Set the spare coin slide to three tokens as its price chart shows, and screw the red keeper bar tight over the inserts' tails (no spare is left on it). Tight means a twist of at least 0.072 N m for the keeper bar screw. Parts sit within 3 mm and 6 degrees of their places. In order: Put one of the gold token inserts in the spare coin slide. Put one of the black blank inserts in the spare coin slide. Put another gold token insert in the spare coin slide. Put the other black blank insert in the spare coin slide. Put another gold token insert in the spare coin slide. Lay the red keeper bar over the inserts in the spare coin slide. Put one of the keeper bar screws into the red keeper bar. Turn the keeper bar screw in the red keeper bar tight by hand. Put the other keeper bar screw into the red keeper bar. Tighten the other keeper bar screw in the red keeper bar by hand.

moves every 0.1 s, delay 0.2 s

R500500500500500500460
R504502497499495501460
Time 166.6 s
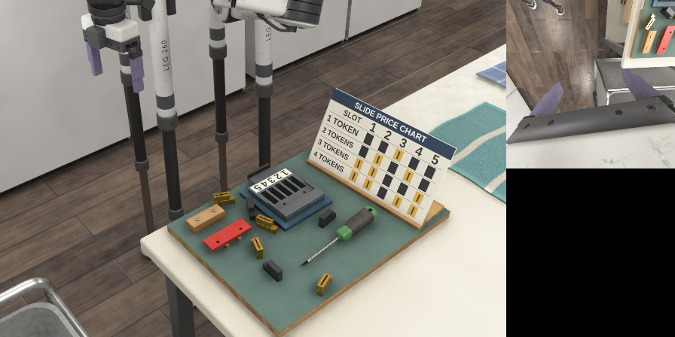C539 R435666526501600492578494438110e523627531

R509505493497488502460
R517510488495478504500
R525514482493468507500e532499516
R530517479492462509460e538500520
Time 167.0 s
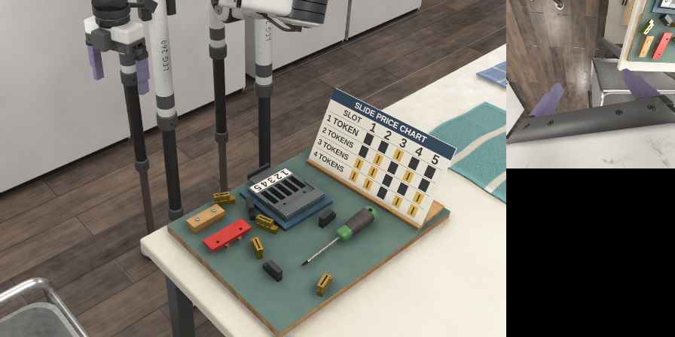C539 R437667524500599489585494448106e525627532

R532517478491461511469e538502522
R532518478492460512500e536506522
R532518478494460513500e532509521
R532518479497460513500e530511520
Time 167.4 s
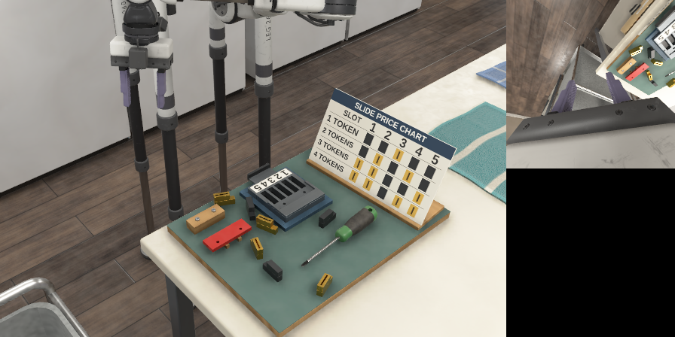C539 R450675515496597476600505501054e540628540

R533518479498460514500e528512520
R533518479499460514500e525514519
R533519479501460514500e523515518
R533519479502460514500e521516517
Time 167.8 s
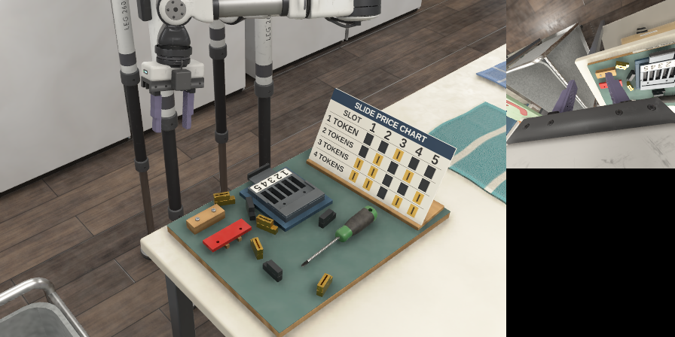C539 R464682506493594468580525555054e553632549

R533519479503460514500e519516516
R532519480503461515500e516517515
R532519480504461515500
R532519480505461515500
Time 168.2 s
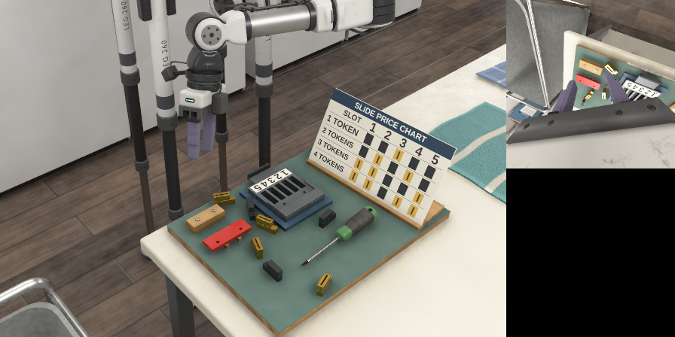C539 R478691497492594467529534590054e562639556

R533519481506461516500
R532519481506461516500e511519513
R531519481507461516500
R530519481507462515500
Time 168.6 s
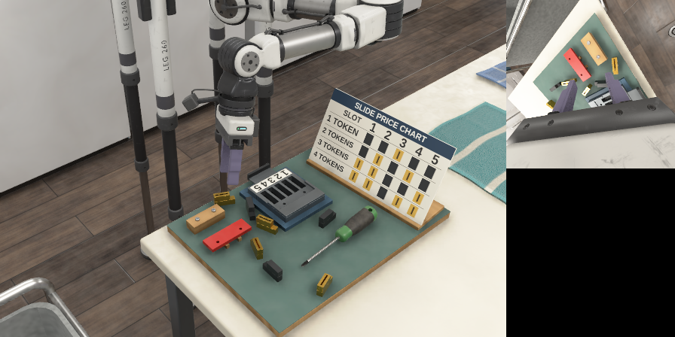C539 R492699489489594469468526591054e569649562

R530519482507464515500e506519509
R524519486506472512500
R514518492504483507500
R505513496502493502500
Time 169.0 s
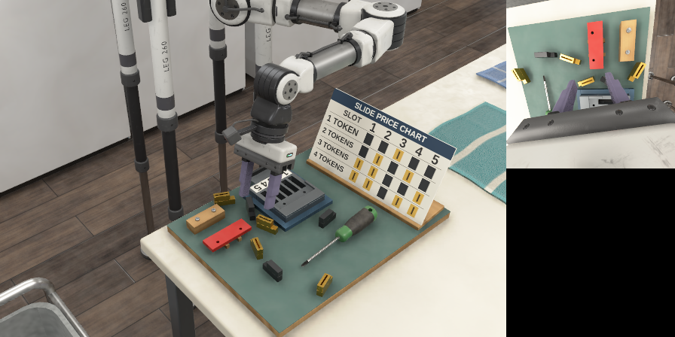C539 R504707481484594472421505561054e572657566

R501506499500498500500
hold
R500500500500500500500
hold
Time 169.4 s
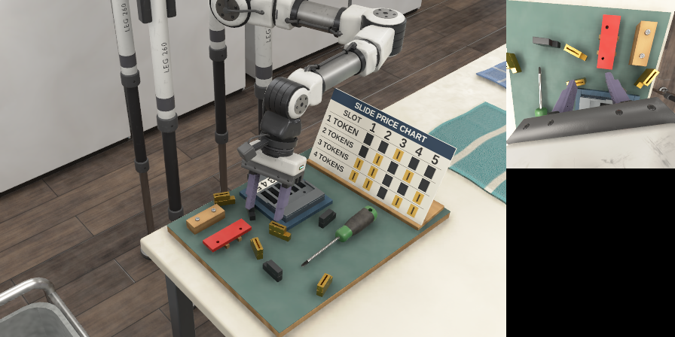C539 R507711479483594472415500553054e572661567

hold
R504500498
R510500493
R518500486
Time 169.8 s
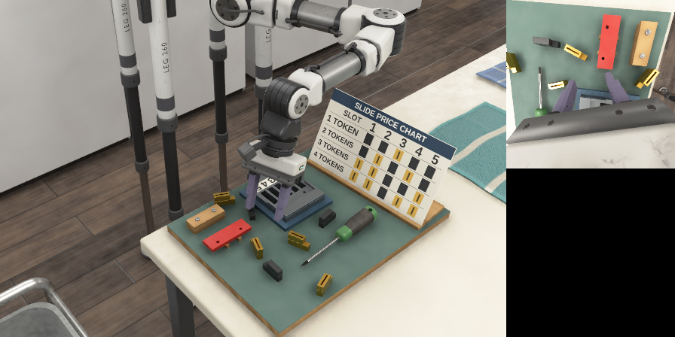C539 R507711479483595472415500553054e572661567

R524501481500499500500
R524501482
R518500486e499498498
R510500492
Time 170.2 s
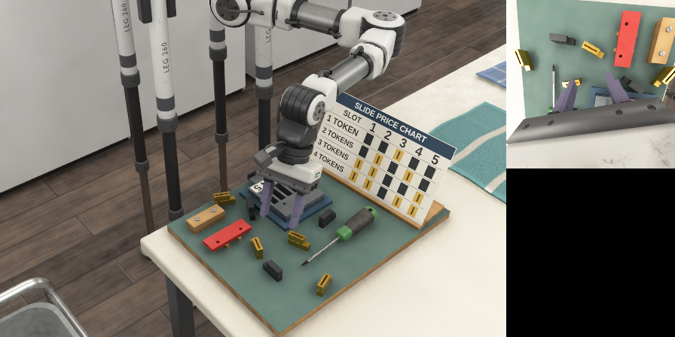C539 R515712473483595472415500552054e572662567

hold
hold
R500500500501500499500
R503501500509500495500
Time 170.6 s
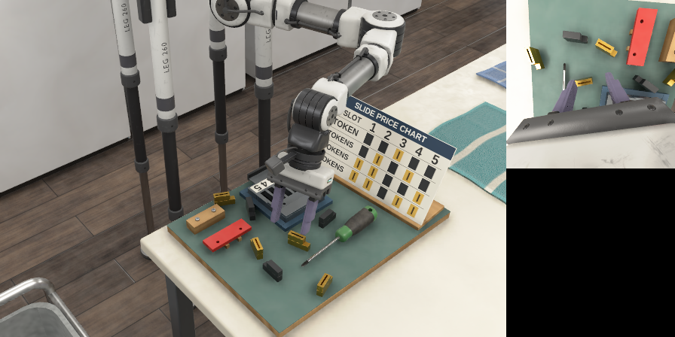C539 R519712470483595472415500552054e572662566

R505502500518500489500
R507501499527500483500
R509499500532500479500
R507497500529500481500e449483451
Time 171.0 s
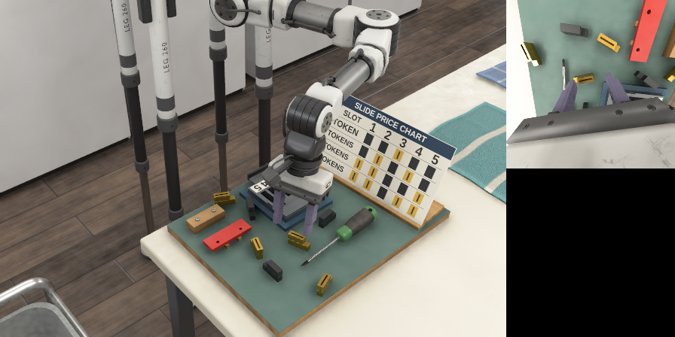C539 R520712470493599490415500552054e567658559

R505497501521500486500e459489465
R504497501512500492500e477496483
hold
hold
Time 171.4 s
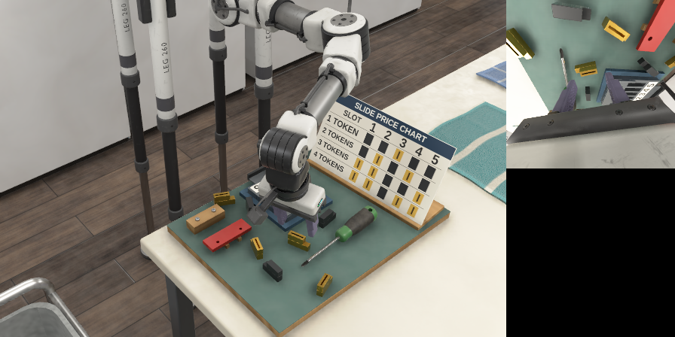C539 R523711470516595526415500553054e548651539

R500501500
hold
hold
R499502498491500506500
R498502497481500512500
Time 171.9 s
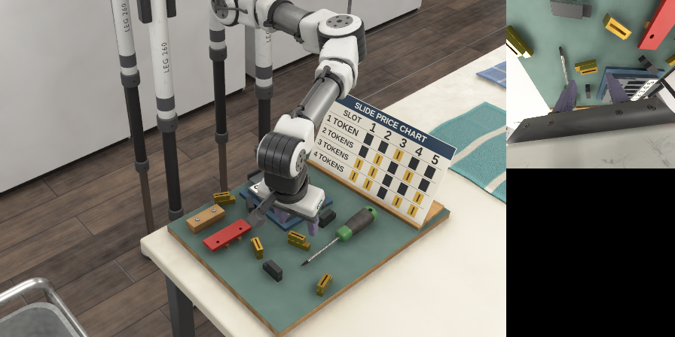C539 R523711470517594528415500553054e546651538

R498501497472500518500
R497500496468500521500e552518556
R497499496471500518500
R497498497478500514500
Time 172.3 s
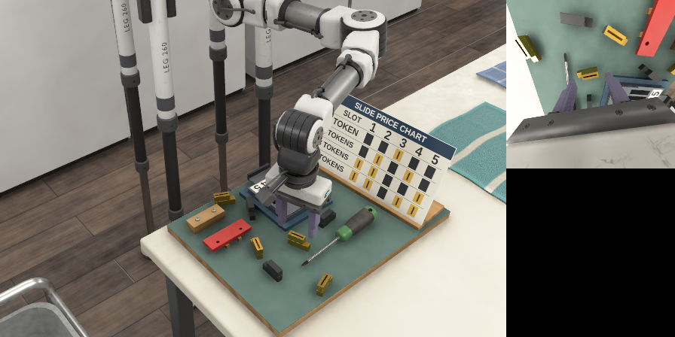C539 R522712469499600498415500553054e559653549

R498498498488500508500
hold
hold
hold
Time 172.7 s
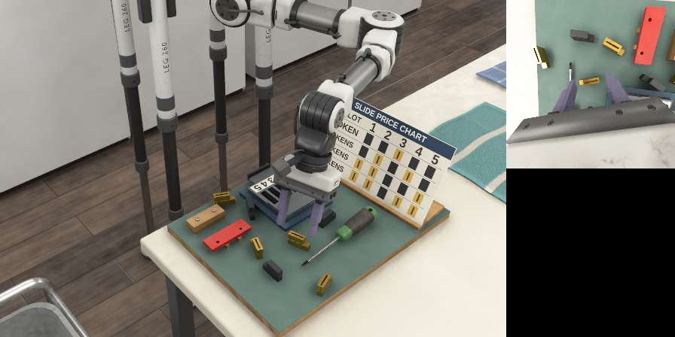C539 R521711468483594472415500553054e571661565

R500507500
R500514500499499500500
R500516500
R500513500
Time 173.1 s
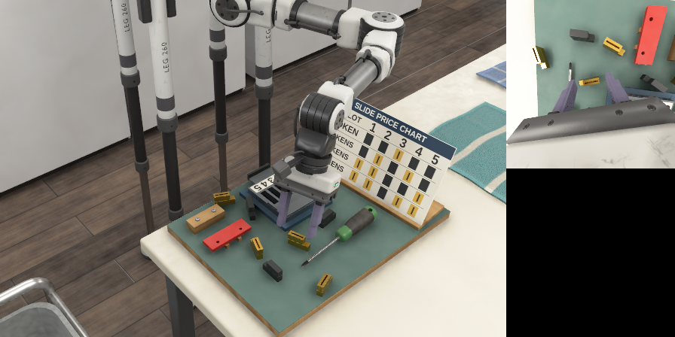C539 R521713468483594472415500552054e571662565

R500508500
hold
hold
R500500500500500500460
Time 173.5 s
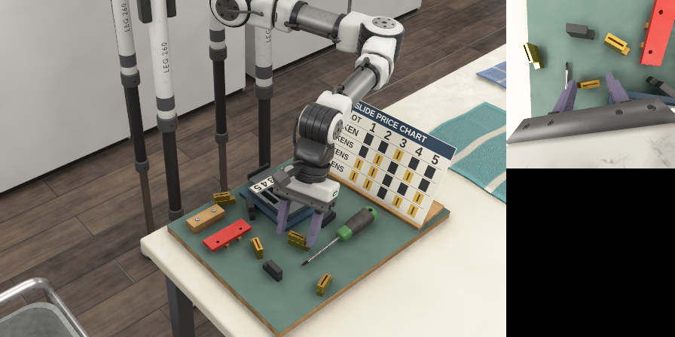C539 R521718468483594471414500552054e571665566

R500500500500500500460
R500500500500500500460
hold
R500500500500500500460
R500500500500500500465
hold
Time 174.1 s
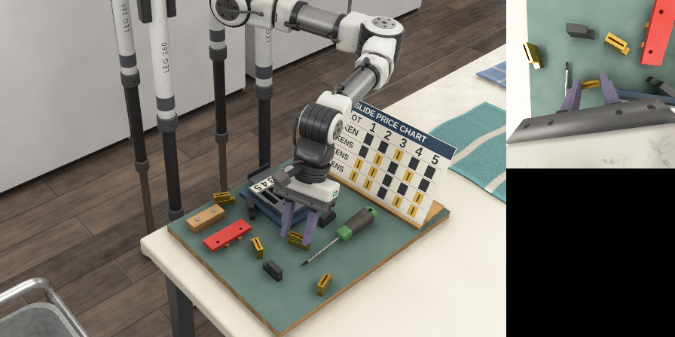C539 R521718468483594471414500552033e571666566

hold
R500488500e500490499
R499476502500501500500e502484500
R493470516501505500500
R486473531501510500500
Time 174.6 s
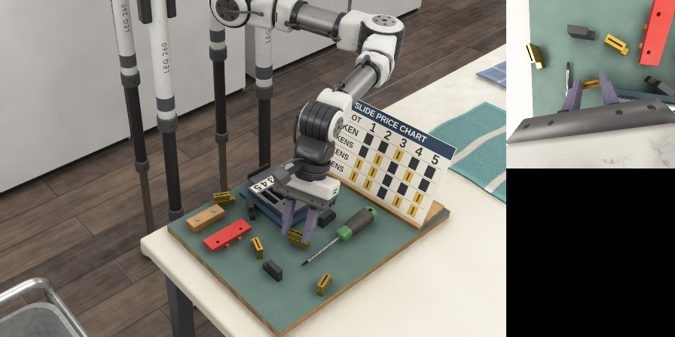C539 R521715468483594471414500552033e572664566

R481482544501514500500e512494524
R478491551501516500500e512496526
R477499552501516500500e512502527
R479505547500515500500e509506523
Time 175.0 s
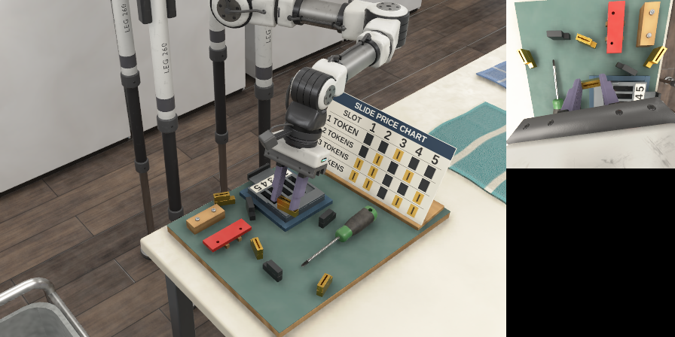C539 R515705482479595475424500565033e575659572

R487513529500510501500
R495518512501504501500
R499513502
hold
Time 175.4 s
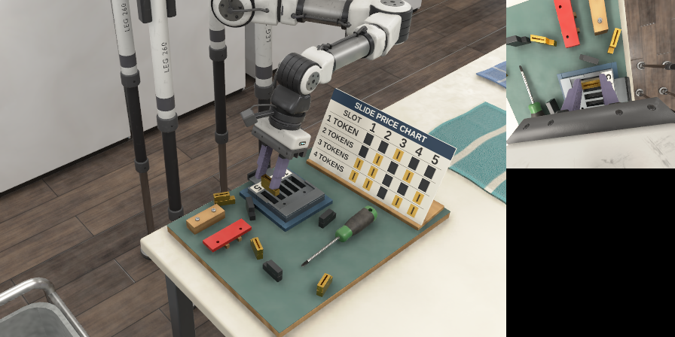C539 R508709498475595479436500577033e578661581

hold
R500500500
hold
R500503499
R500506499499500500500
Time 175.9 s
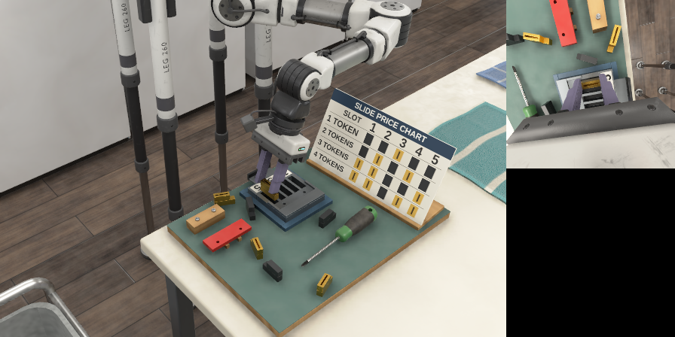C539 R508711498475595480436500577033e578663581

R500509499
R500511500
R500513500
R499517500
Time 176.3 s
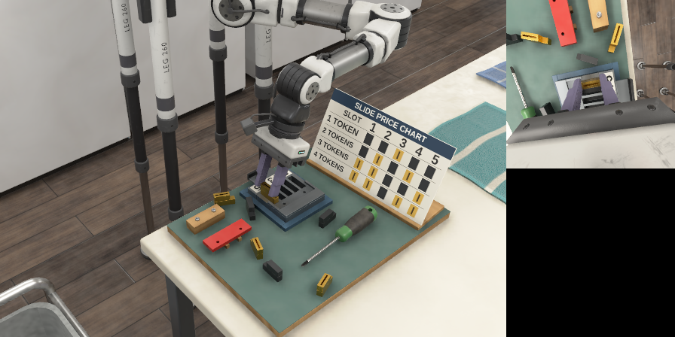C539 R508713498475594479436500577033e578665582

R499520499
R498521499
R499518499e499505498
R499517499501500500500e500504500
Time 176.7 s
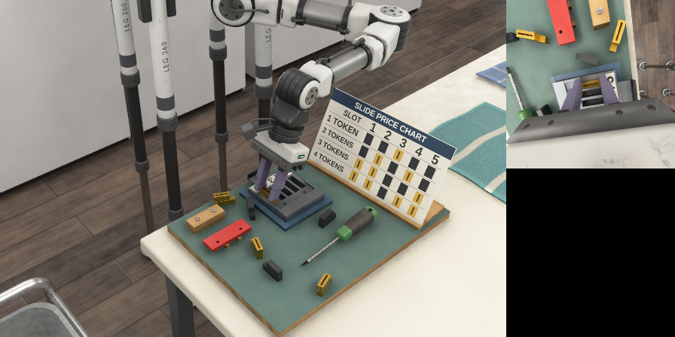C539 R508716498475594478436501577033e578667582

hold
hold
R499513500
R500508500
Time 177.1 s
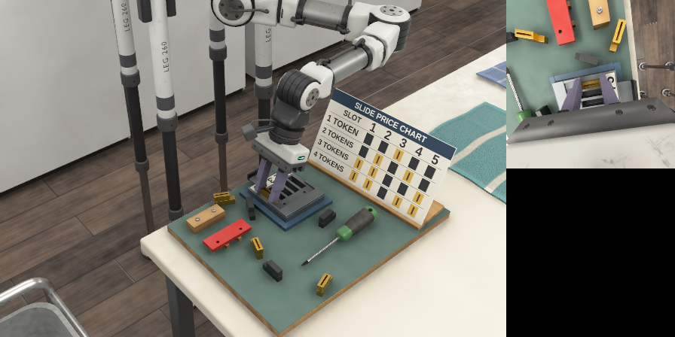C539 R508716498474594478436501577033e578667582

R500504500
R501501501501500500513
hold
hold
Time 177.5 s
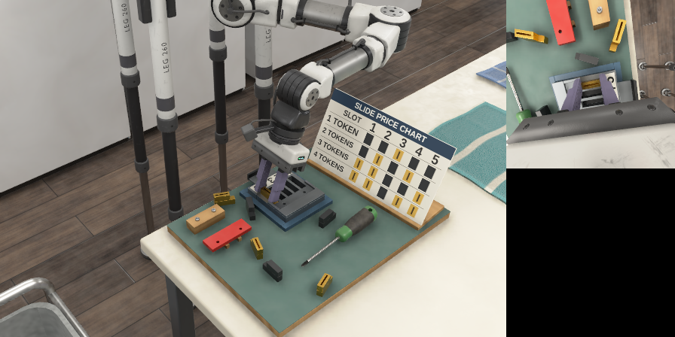C539 R508716498474594478436500577033e578667582

hold
hold
hold
R500499500
